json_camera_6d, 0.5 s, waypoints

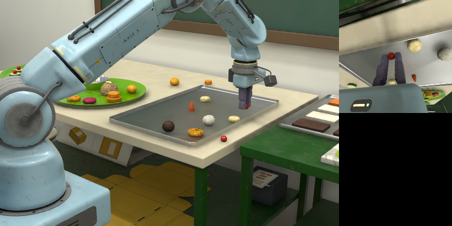R 201 -24 1302, 0 95 32, -66 24 -71, 16. Camera 435, 0 -95 -32
{"arm": {"position": [0.201, -0.024, 1.302], "rotation": [0.754, 0.208, -0.624, -0.657, 0.244, -0.713], "gripper": 0.016}}

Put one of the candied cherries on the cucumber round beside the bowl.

{"arm": {"position": [0.025, -0.077, 1.376], "rotation": [0.759, 0.212, -0.616, -0.651, 0.241, -0.720], "gripper": 0.015}}
